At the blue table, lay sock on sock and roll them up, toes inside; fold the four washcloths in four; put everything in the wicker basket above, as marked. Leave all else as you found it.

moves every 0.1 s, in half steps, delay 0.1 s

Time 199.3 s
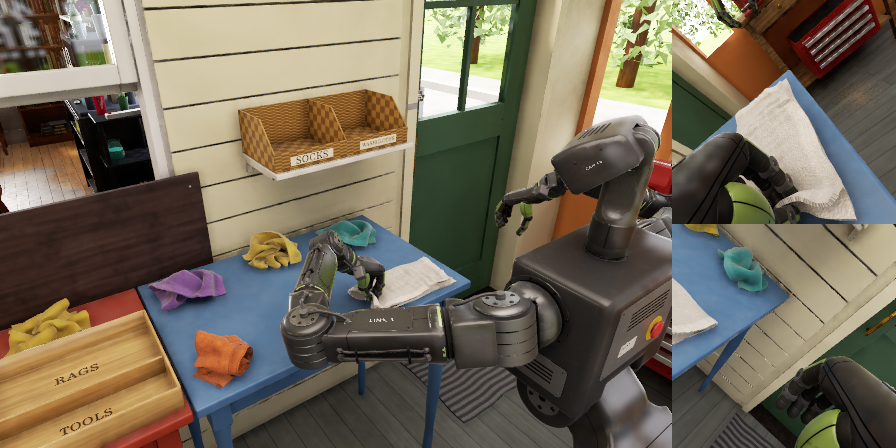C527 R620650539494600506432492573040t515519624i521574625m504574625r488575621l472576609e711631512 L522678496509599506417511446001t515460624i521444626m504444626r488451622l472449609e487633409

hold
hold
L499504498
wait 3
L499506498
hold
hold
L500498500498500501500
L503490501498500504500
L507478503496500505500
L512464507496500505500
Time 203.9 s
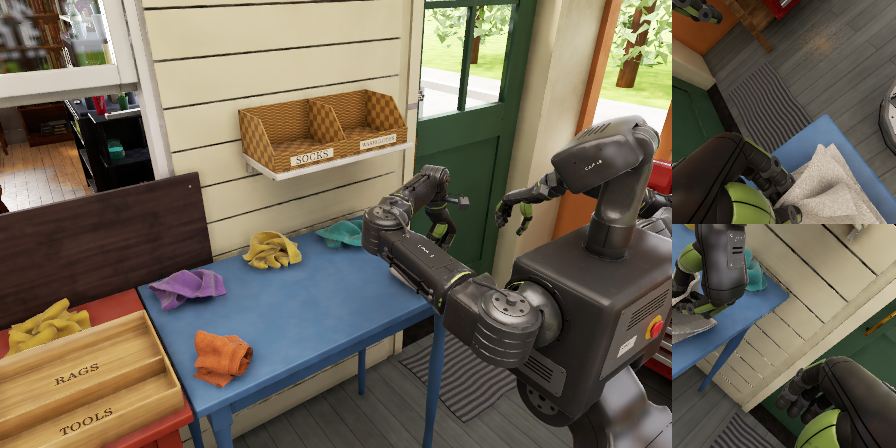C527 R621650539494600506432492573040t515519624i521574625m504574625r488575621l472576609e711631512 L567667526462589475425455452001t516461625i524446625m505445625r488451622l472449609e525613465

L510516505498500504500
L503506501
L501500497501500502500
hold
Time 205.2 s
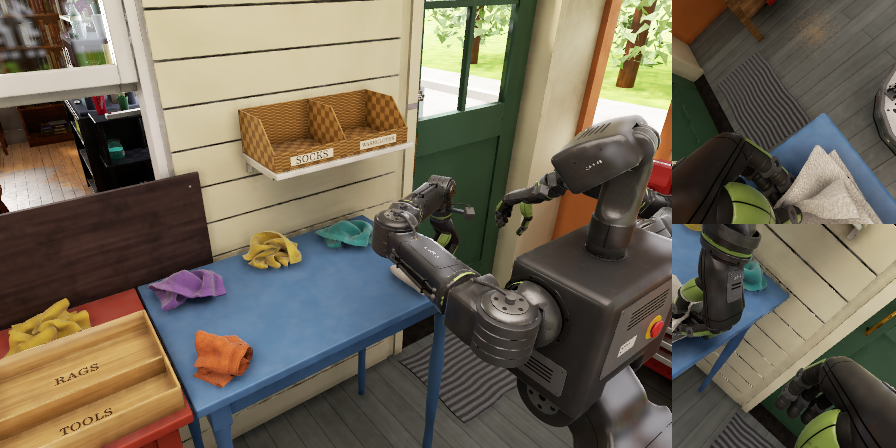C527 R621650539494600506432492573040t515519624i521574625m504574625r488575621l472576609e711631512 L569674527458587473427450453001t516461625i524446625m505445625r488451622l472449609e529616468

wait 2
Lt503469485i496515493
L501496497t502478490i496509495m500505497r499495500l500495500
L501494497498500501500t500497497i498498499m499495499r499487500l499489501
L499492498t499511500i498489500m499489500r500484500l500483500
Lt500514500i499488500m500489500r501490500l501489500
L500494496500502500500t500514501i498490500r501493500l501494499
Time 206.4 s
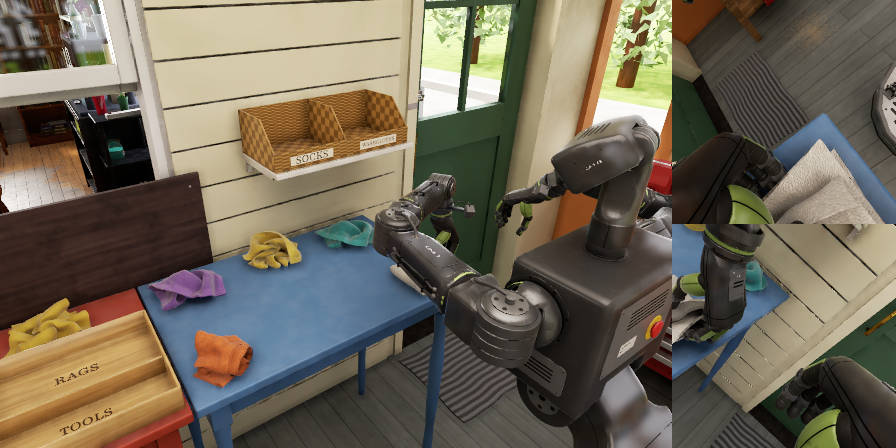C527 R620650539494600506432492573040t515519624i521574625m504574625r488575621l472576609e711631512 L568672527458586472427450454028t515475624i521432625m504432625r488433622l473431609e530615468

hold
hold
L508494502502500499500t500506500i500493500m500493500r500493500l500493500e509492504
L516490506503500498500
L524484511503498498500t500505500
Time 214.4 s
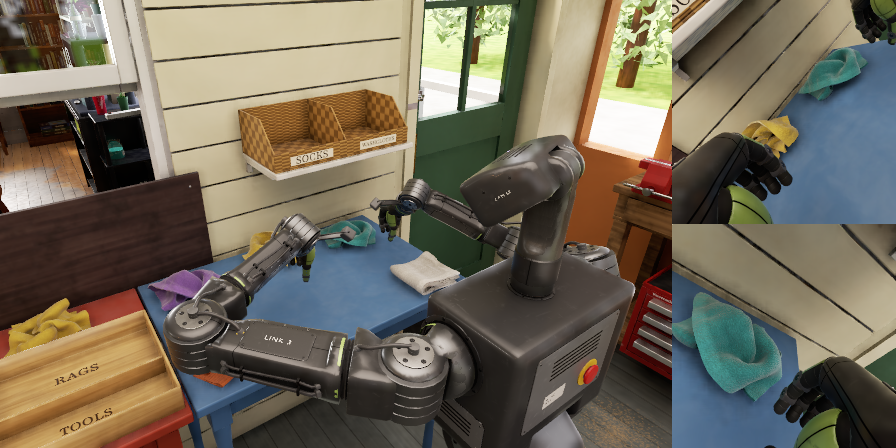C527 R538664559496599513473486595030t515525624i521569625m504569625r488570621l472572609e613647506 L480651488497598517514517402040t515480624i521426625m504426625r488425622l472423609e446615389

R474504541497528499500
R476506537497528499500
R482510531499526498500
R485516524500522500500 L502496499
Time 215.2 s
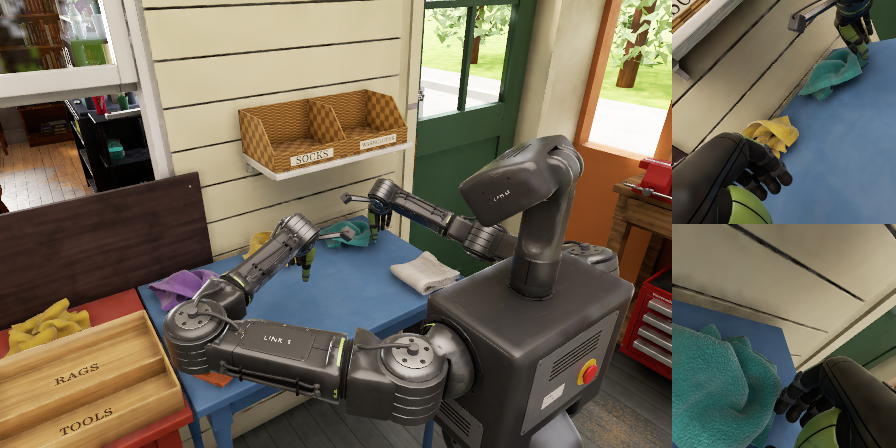C527 R529672573501600509506491599030t515525624i521569625m504569625r488570621l472572609e590642503 L480651488497598517514517402040t515480624i521426625m504426625r488425622l472423609e446615389

R500510500
hold
hold
hold
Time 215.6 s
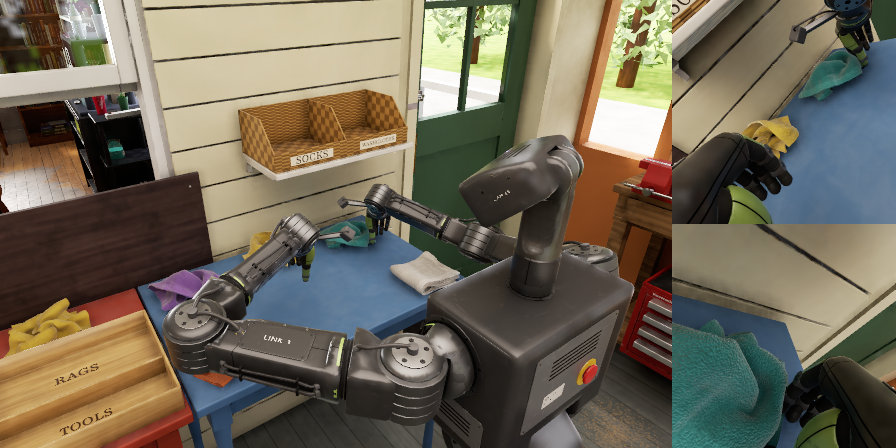C527 R528675574501600508509492599030t515525624i521569625m504569625r488570621l472572609e588642502 L480651488497598517514517402040t515480624i521426625m504426625r488425622l472423609e446615389

hold
hold
hold
R503496501
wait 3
R502500499
R502502499
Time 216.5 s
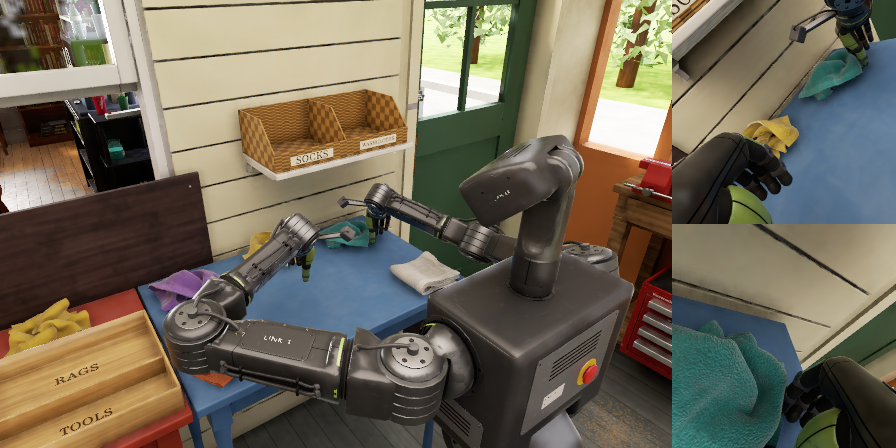C527 R528675574501600508509492599030t515525624i521569625m504569625r488570621l472572609e588642502 L480651488498598517514517402040t515480624i521426625m504426625r488425622l472423609e446615389

R502504499
R502504499
R503506498
R503506498
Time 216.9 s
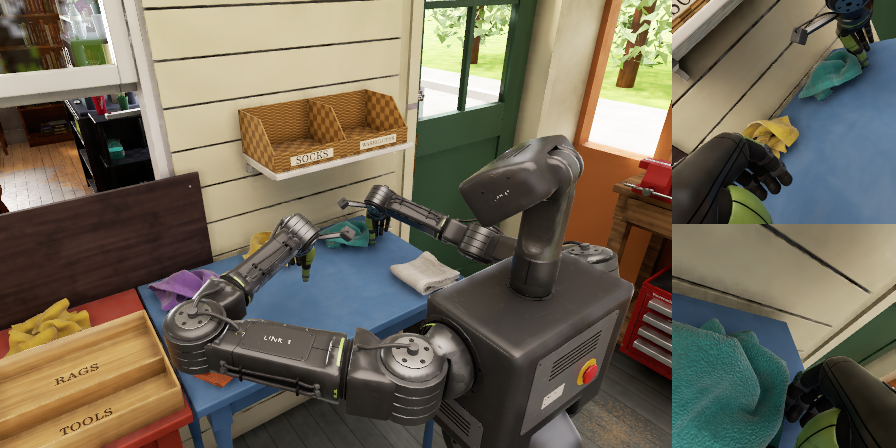C527 R528677574501600508509492599030t515525624i521569625m504569625r488570621l472572609e588643502 L480651488498598517514517402040t515480624i521426625m504426625r488425622l472423609e446615389

hold
hold
R502498499
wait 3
R502498499
R502502499
R502504499
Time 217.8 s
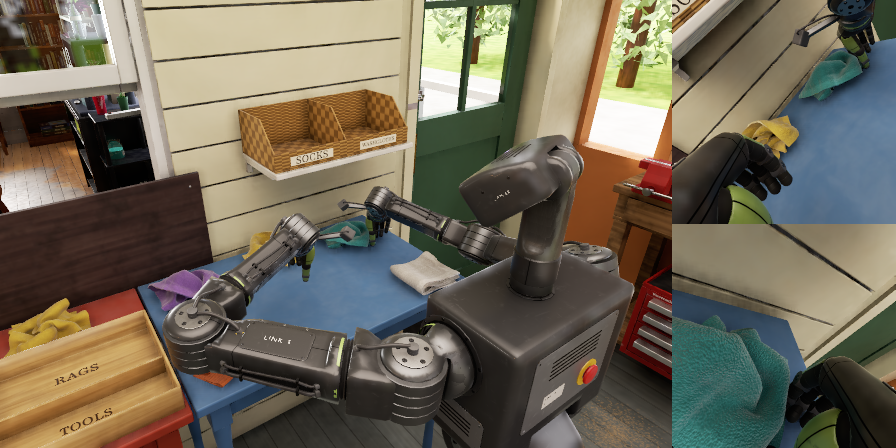C527 R528678574501600508509492599030t515525624i521569625m504569625r488570621l472572609e589643502 L480651488498598517514517402040t515480624i521426625m504426625r488425622l472423609e446615389

R502506499
hold
hold
R502508499
hold
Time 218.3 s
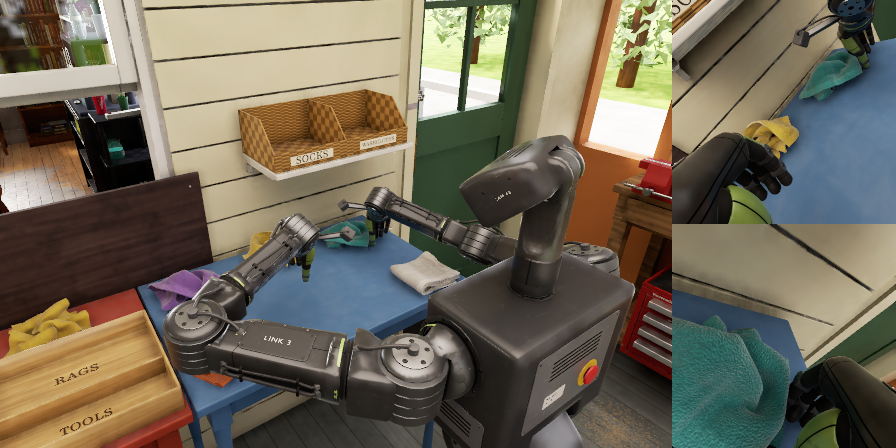C527 R528678574501600508509492599029t515525624i521569625m504569625r488570621l472572609e588643502 L480651488498598517514517402040t515480624i521426625m504426625r488425622l472423609e447615389

hold
Rt500505500i500495500m500496500r500495500l500495500
hold
R503506501i500495500m500496500r500495500l500495500
Rt501506500i500495500m500496501r500495500l501495500
Ri500495500m500496501r500495500l501495500
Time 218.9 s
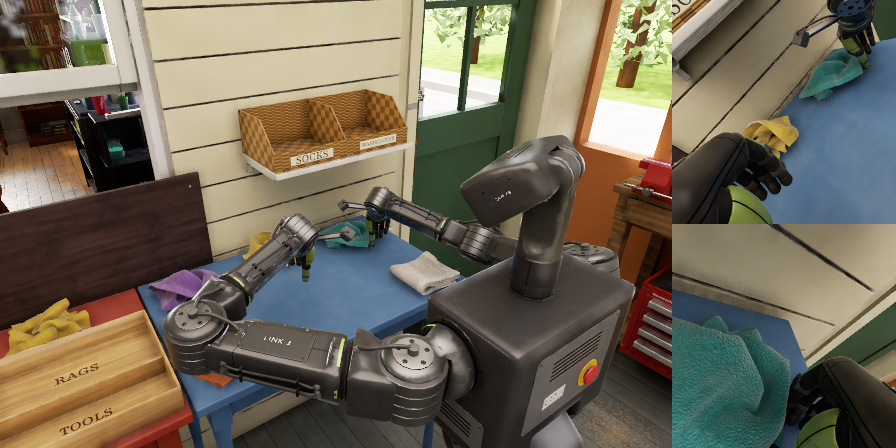C527 R528678574501600508509492599023t514527625i521565625m504565625r488565621l472567609e588643502 L480651488498598517514517402040t515480624i521426625m504426625r488425622l472423609e447615390

Rt501506500i500494500m500495500r500495500l500495500
Rt501506500i500494500m500494500r500495500l500495500
Rt500506500i500494500m500494500r500495500l500495500
Rt500507500i500493500m500495500r500495500l500495500
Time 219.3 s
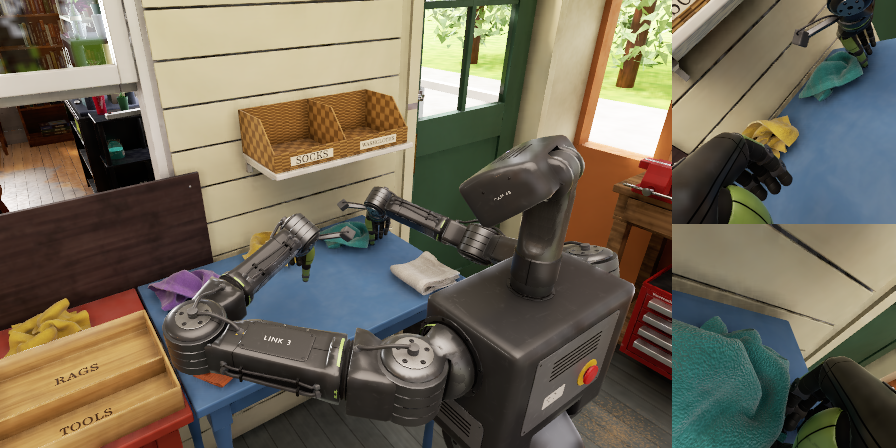C527 R528678574501600508509492599012t515532625i521558626m504559626r488559622l472560609e588643502 L480651488498598517514517402040t515480624i521426625m504426625r488425622l472423609e447615390

Rt500507499i500493499m500494499r500495500l500495500
R503508498t500507499i500492498m500494499r500495500l500495500
Rt500508499i500496499m500494500r500495500l500495500
Rt500503499m500494500r500495500l500495500
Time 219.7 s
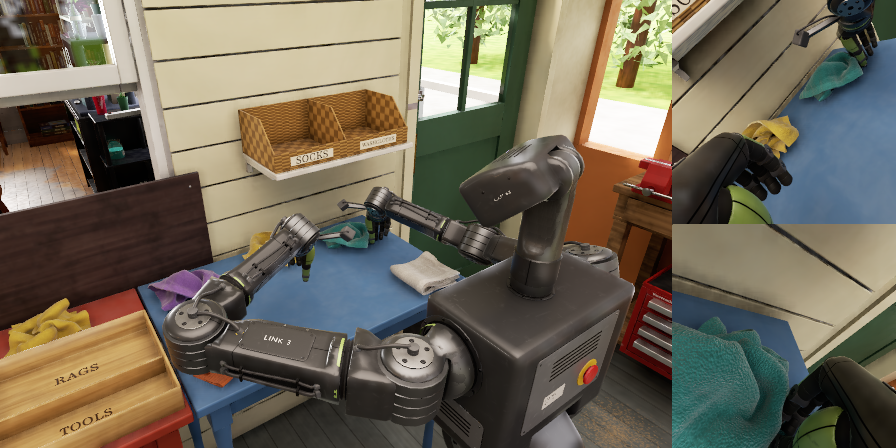C527 R528678574501600509509491599003t515536625i521554626m504553626r488552622l472554609e588643502 L480651488498598517514517402040t515480624i521426625m504426625r488425622l472423609e447615390

Rt500506499i500495499m500498499
R503508498t501518494i499489496m501495497
Rt503530488i498483493m501492495
Rt504538482i498480491m501489494
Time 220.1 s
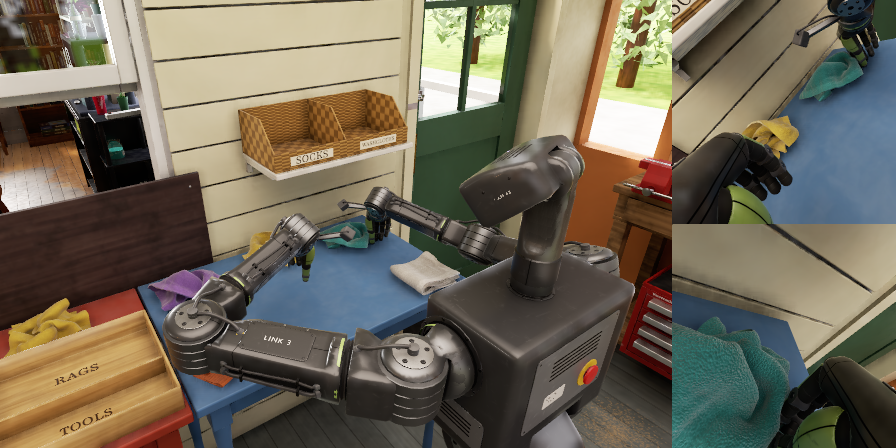C527 R528678574501600509509491599001t515536626i521552626m504552626r488547622l472549609e588643502 L480651488498598517514517402040t515480624i521426625m504426625r488425622l472423609e447615389

hold
R505506497
R503506498
Rt504536483
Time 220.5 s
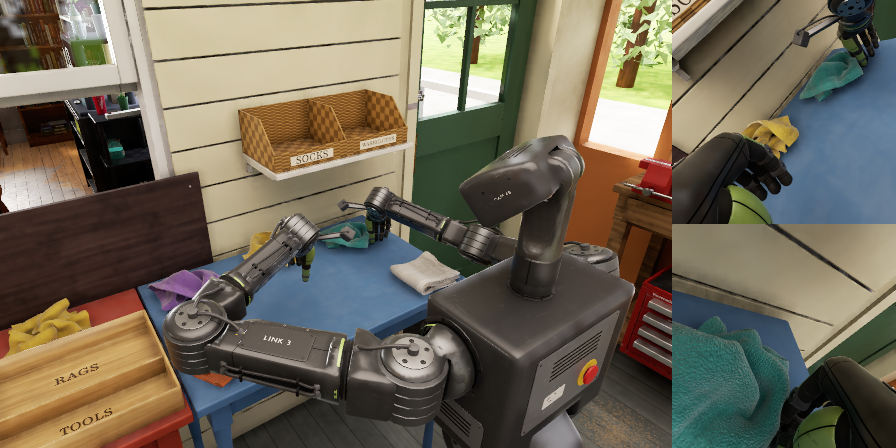C527 R528678574501600509509491599001t515537626i520553626m504553626r488547622l472549609e588643502 L480651488498598517514517402040t515480624i521426625m504426625r488425622l472423609e447615389

hold
hold
R502508499
hold
hold
hold
R503506498
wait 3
R504504495500500500500
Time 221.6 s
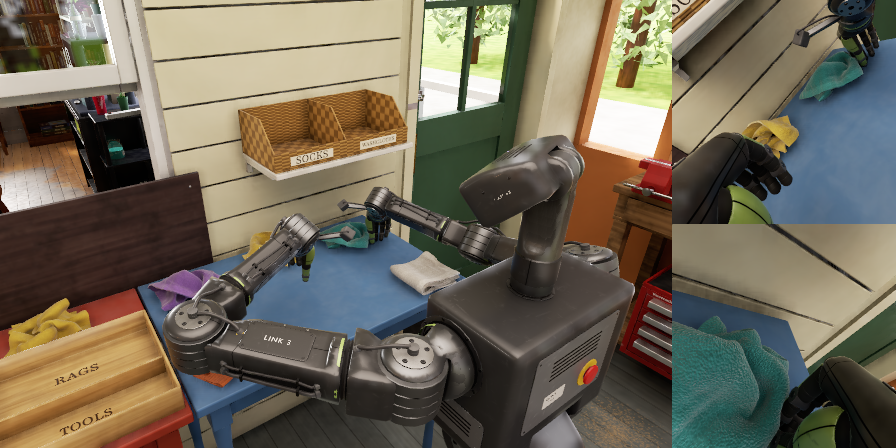C527 R528678574501600509509491599001t515537626i521553626m504553626r488547622l472549609e588643502 L480651488498598517514517402040t515480624i521426625m504426625r488425622l472423609e447615390

R508500490500498500500
R512494485
R515486483500496500500
R518478477503494501500
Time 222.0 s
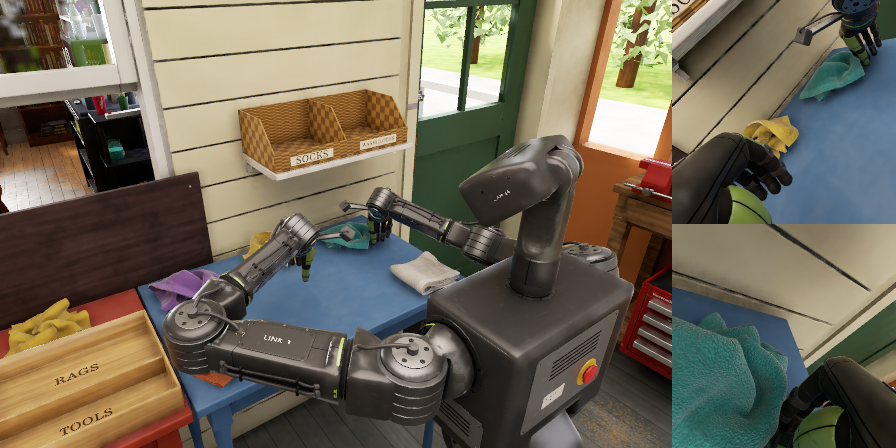C527 R529677572501600509508491599001t515537626i521553626m504553626r488547622l472549609e591645502 L480651488498599517514517402040t515480624i521426625m504426625r488425622l472423609e446615389

R519472471504494500500
R519466462506490498500
R517462456507486500500
R514458451510484501500
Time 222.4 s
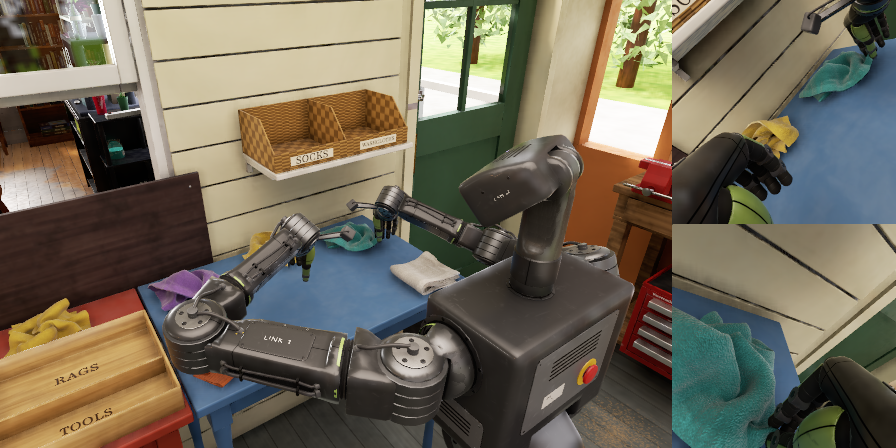C527 R533671566500599514501486599001t515537626i521553626m504553626r488547622l472549609e599648504 L480651488498598517514517402040t515480624i521426625m504426625r488425622l472423609e446615389

R509456447513482501500
R505452449513482501500
R501450454512482500500
R498448459510482501500
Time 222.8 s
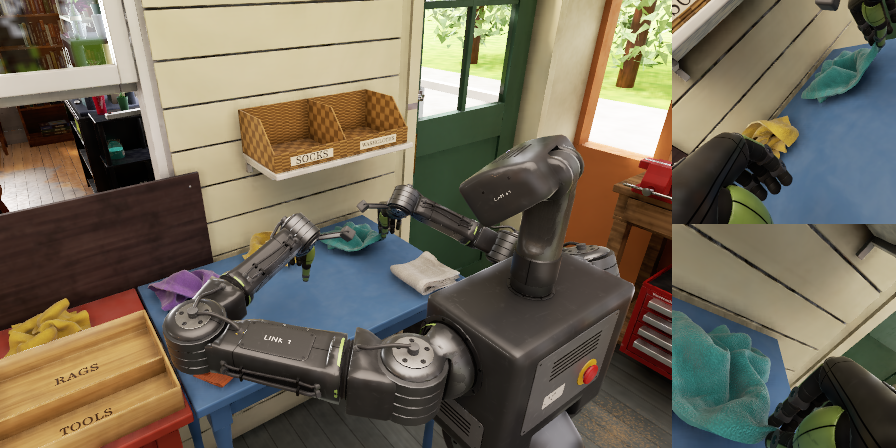C527 R534659554496597524487476596000t516538625i521554627m504553626r488547622l472549609e608649505 L480651488498598517514517402040t515480624i521426625m504426625r488425622l472423609e446615389

R494446461508484502500e510482508
R492444462508486502500
R491442463508486502500
R487440465509486504500
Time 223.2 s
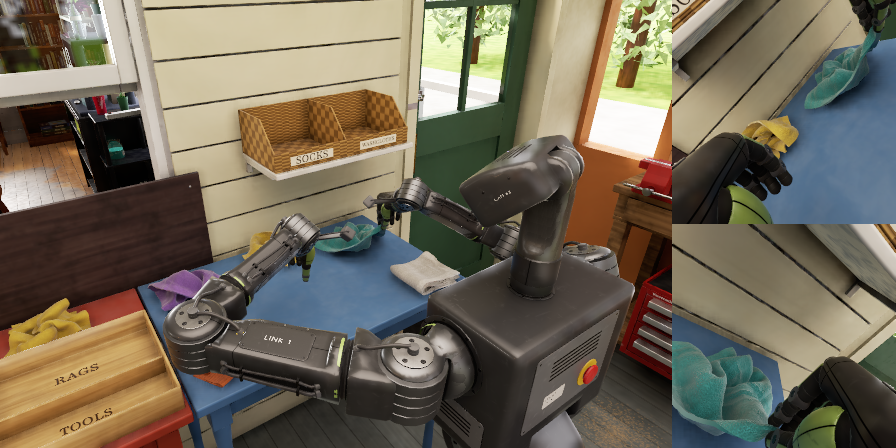C527 R533649547492595530478469593000t516538625i521554627m504553626r488547622l472549609e610647506 L480651488498599517514517402040t515480624i521426625m504426625r488425622l472423609e447615389

R486438466509486504500
R487438468508486502500
R485438469508484502500
R483438470509486504500
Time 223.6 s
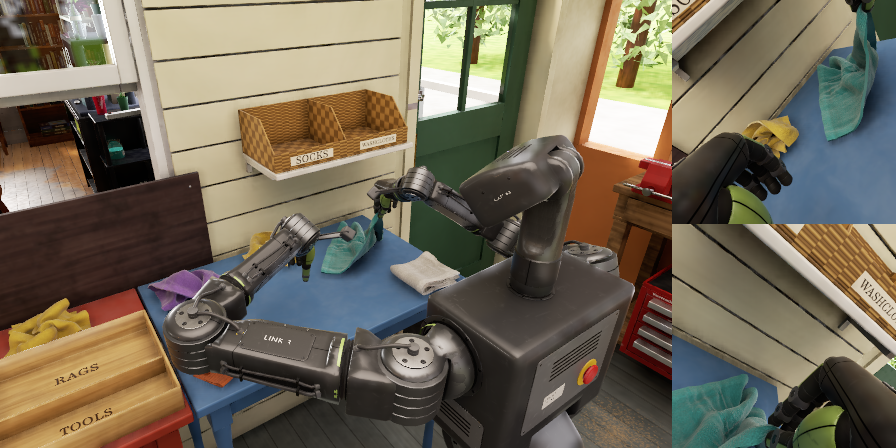C527 R529636541487593535469463587000t516538625i521554627m504553626r488547622l472549609e608642507 L480651488497598517514517402040t515480624i521426625m504426625r488425622l472423609e447615389

R484438472508488505500e484472505
R484440475507488503500e484468505
R484440475507490503500e479466504
R483440473505490504500
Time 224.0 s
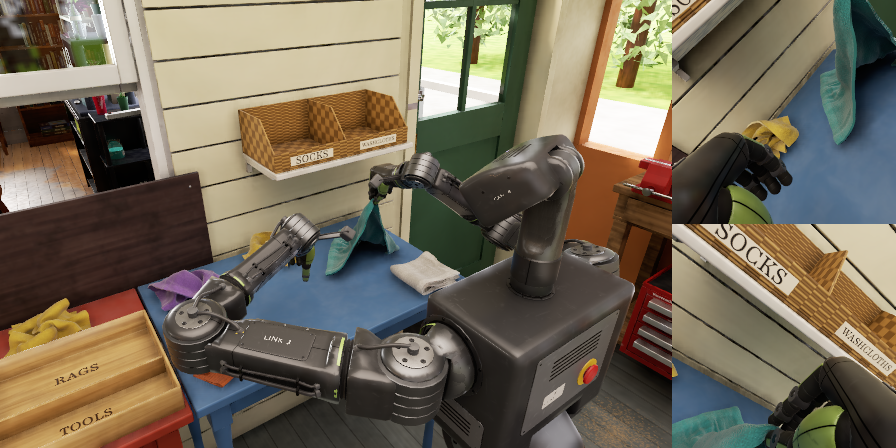C527 R525623535481590539462457582000t516538625i521555627m504553626r488547622l472549609e604636508 L480651488497598517514517402040t515480624i521426625m504426625r488425622l472423609e447615389

R481440474504490502500
R483442477504490502500
R484446479505490504500
R486452483505492504500
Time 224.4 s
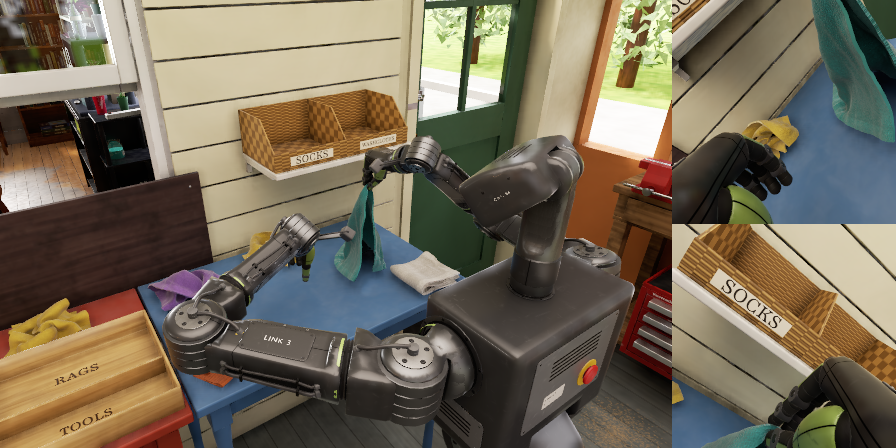C527 R521610530477589540457454577000t516539625i521555627m504553626r488547622l472549609e599629508 L480651488498598517514517402040t515480624i521426625m504426625r488425622l472423609e447615389

R489458486504494502500
R491466489503496501500
R494472490503496501500
R496478493503496501500
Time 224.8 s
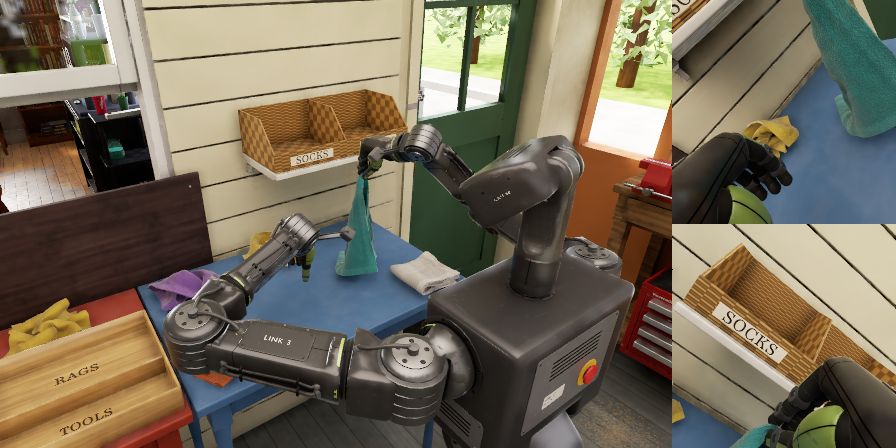C527 R518602527474587541454451574000t516539625i521555627m504553626r488547622l472549609e595624508 L480651488497598517514517402040t515480624i521426625m504426625r488425622l472423609e447615389

R497486495
hold
R502496499501500502500
hold
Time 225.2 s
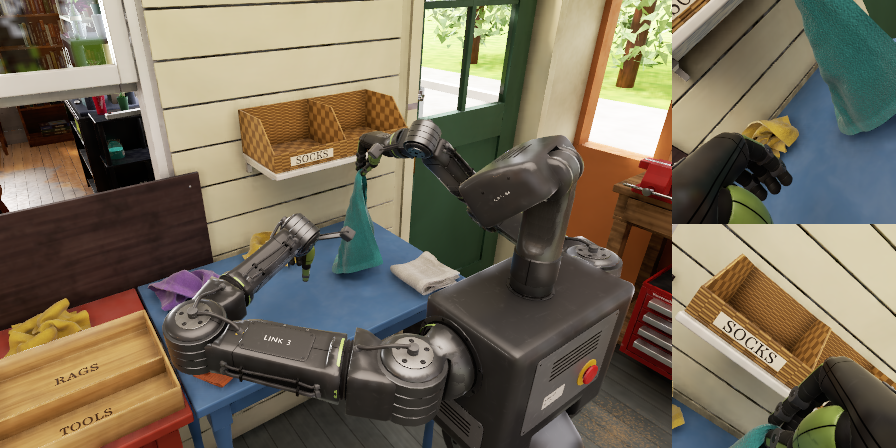C527 R517600526473587542453450573000t517539625i521555627m504553626r488547622l472549609e594622508 L480651488498598517514517402040t515480624i521426625m504426625r488425622l472423609e447615389

R503498498
hold
hold
hold
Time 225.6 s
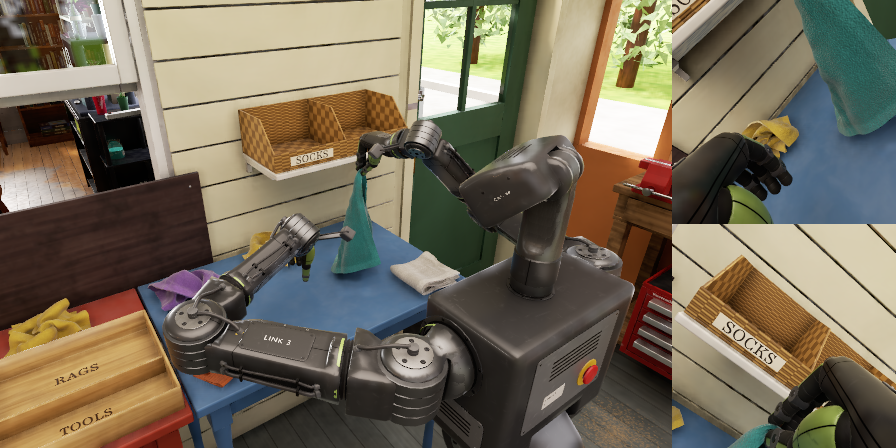C527 R517600526473587542453450573000t517539625i521555627m504553626r488547622l472549609e594622508 L480651488498598517514517402040t515480624i521426625m504426625r488425622l472423609e447615389

hold
hold
hold
hold
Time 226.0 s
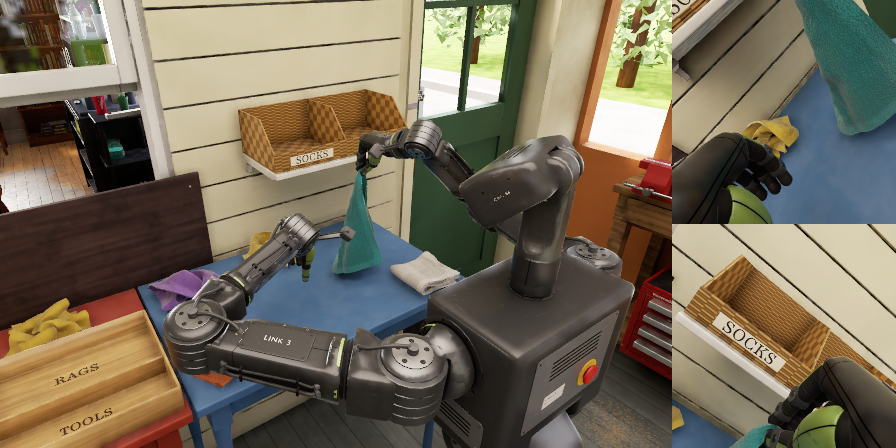C527 R517600526473587542453450573000t517539625i521555627m504553626r488547622l472549609e594622508 L480651488498598517514517402040t515480624i521426625m504426625r488425622l472423609e446615389

hold
hold
hold
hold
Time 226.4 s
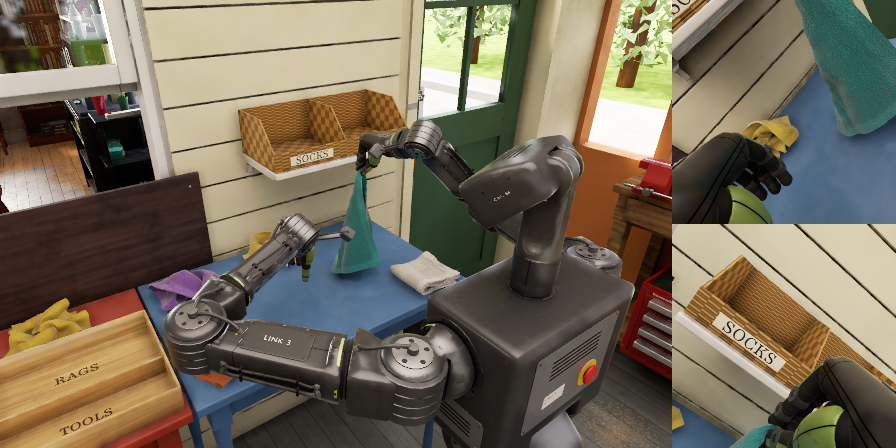C527 R517600526473587542453450573000t517539625i521555627m504553626r488547622l472549609e594622508 L480651488498598517514517402040t515480624i521426625m504426625r488425622l472423609e446615389

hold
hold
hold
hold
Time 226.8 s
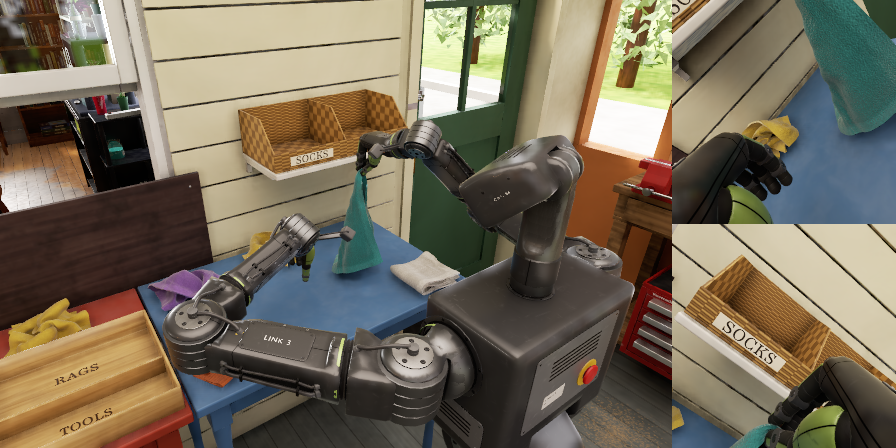C527 R517600526473587542453450573000t517539625i521555627m504553626r488547622l472549609e594622508 L480651488498598517514517402040t515480624i521426625m504426625r488425622l472423609e447615389

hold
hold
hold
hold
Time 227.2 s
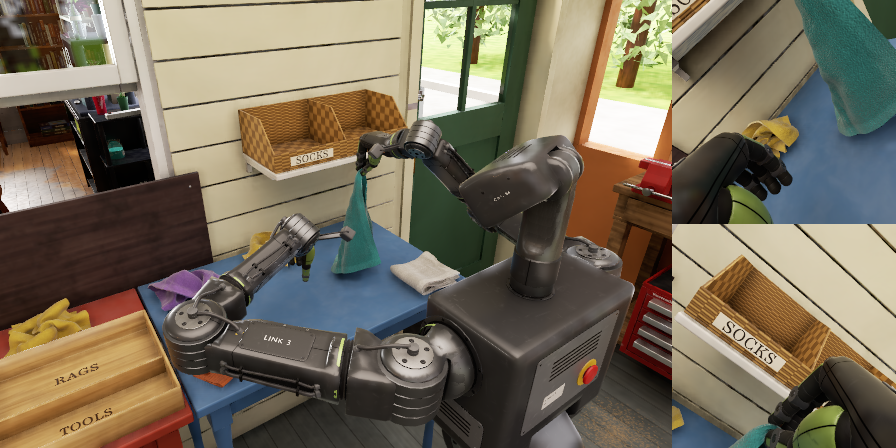C527 R517600526473587542453450573000t517539625i521555627m504553626r488547622l472549609e594622508 L480651488498598517514517402040t515480624i521426625m504426625r488425622l472423609e447615389

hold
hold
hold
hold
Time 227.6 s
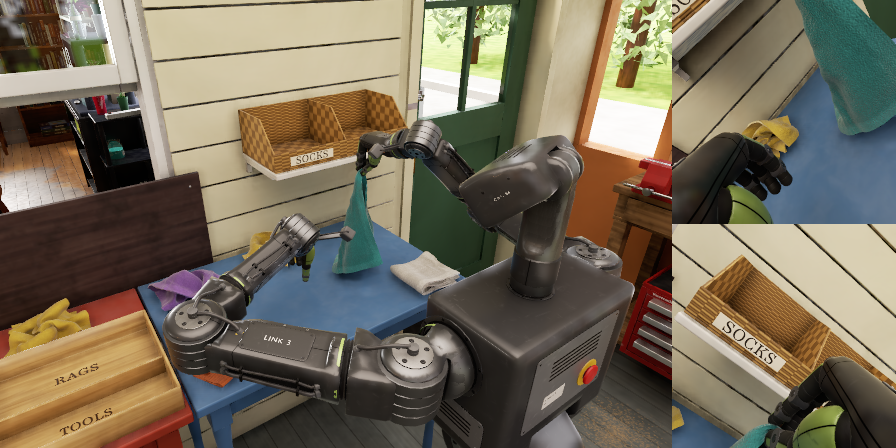C527 R517600526473587542453450573000t517539625i521555627m504553626r488547622l472549609e594622508 L480651488498598517514517402040t515480624i521426625m504426625r488425622l472423609e447615389

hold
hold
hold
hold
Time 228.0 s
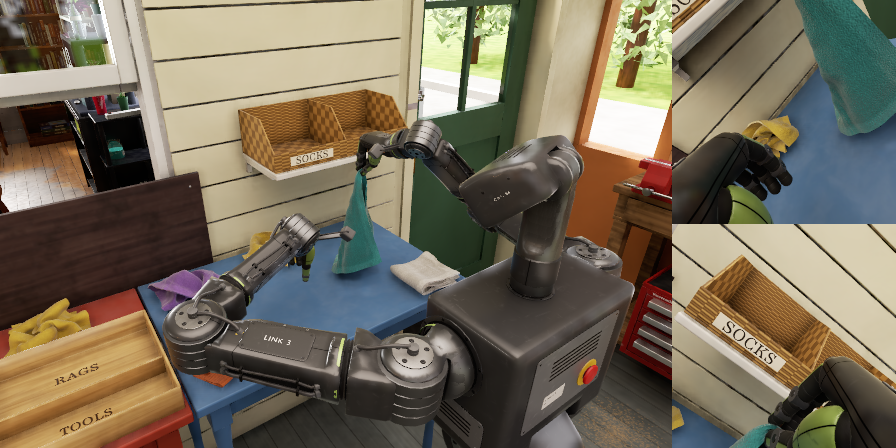C527 R517600526473587542453450573000t517539625i521555627m504553626r488547622l472549609e594622508 L480651488498598517514517402040t515480624i521426625m504426625r488425622l472423609e447615389

R502496499 L503498498t500503500i500498500m500497500r500497500l500497500
R502494499 L506498498499502503500t500505500i500495500m500495500r500495500l500495500
L506496498498504508500
R503492498500502500500 L509494499498504511500
R502490499 L511494498498504511500
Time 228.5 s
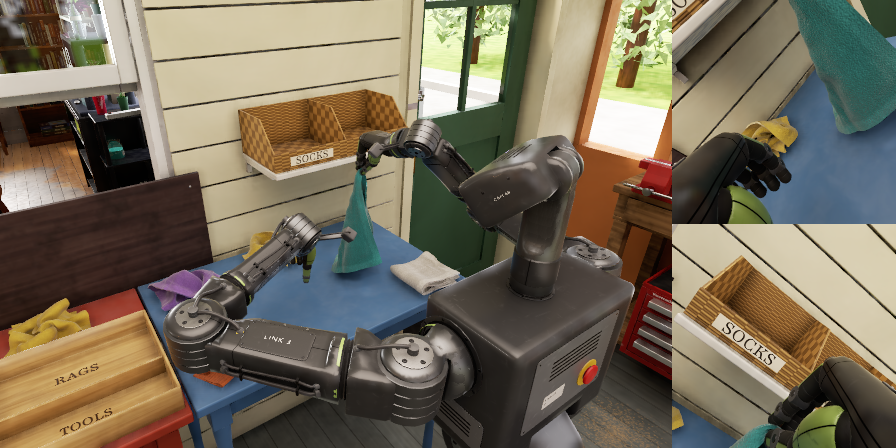C527 R517599526473587542453450573000t517539625i521555627m504553626r488547622l472549609e593622507 L481651488494598516511517402049t515485624i521421625m504421625r487421622l472419609e447614391

R502488499503502501500 L512496497497506514500
R502488499503504501500 L515496498496508517500
R501488497503504501500 L518494498496510519500e508482521
R501486497503504501500 L519492497495510522500e510478522
